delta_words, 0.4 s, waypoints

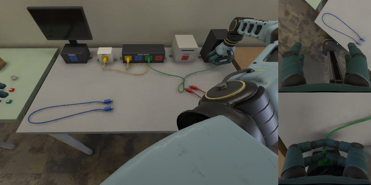R 443 500 553, 0 100 1, -99 -1 11, 0, tips 19 -4 108, 19 6 108, -19 9 107, -19 -9 107. L -414 263 152, 0 100 0, 77 0 64, 112, tips 19 66 131, 19 -66 131, -19 -66 131, -19 66 131. Base. Head -40 55. Camera 527, 0 82 57, 100 0 0

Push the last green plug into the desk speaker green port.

R left 1 down 1 near 3 tipaway 0t500516483i500477473m500478475r500523474 L down 1 away 3 tipaway 0 B500500501
